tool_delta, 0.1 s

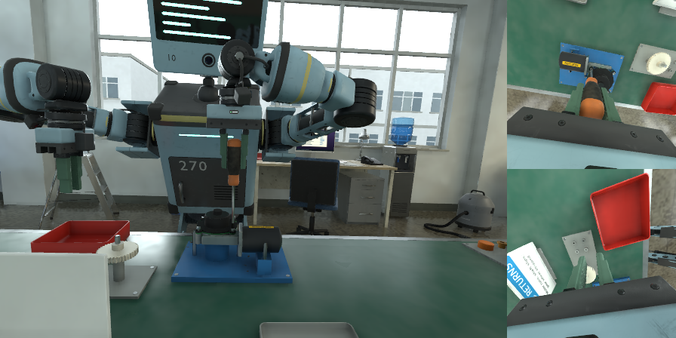R -385 131 535, 0 100 -1, -3 1 100, 19. L -40 71 552, 1 100 1, -100 1 0, 29. Base. Camera 318, 1 15 99, 100 -4 0

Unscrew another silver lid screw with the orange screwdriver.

R500500500 L502499501500501442471 B500500500
